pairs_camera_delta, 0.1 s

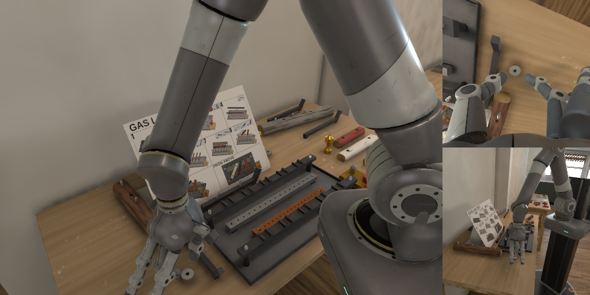R -83 257 683, 5 84 53, -63 44 -64, 34, tips 0 -30 175, 30 124 158, 0 27 177, -30 122 159. Base. Camera 644, -6 -84 -54

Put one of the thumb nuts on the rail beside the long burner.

grip=+3 thumb thumb_x=+0 thumb_y=-1 thumb_z=+0 index index_x=+0 index_y=+1 index_z=-1 middle middle_x=+0 middle_y=+2 middle_z=+0 ring ring_x=+0 ring_y=+3 ring_z=-3 | base forward=+0 left=+0 turn_left=+0.0
